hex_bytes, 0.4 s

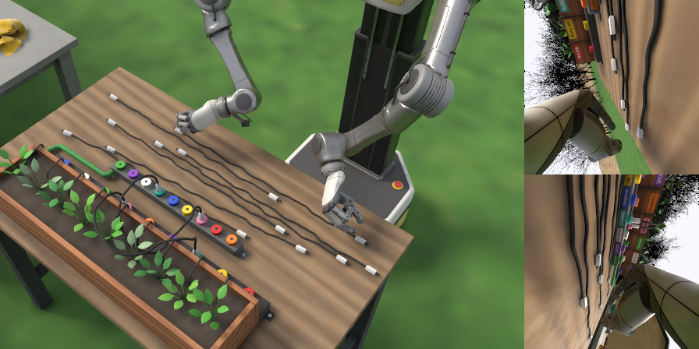R -228 1272 1285, -70 45 56, -61 3 -79, 9, tips 16 33 134, 16 69 136, 7 47 80, -11 43 71. L 278 1274 890, 71 44 -54, 62 -3 78, 10, tips 16 -32 134, 17 -69 135, 7 -47 81, -11 -44 71. Base. Camera 1340, 1 77 64, 100 -2 0

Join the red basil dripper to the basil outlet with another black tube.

89D815892800800800EB08008008008008008008008008008008008008397FE84A800800800E77800800800800800800800800800800800800800800800
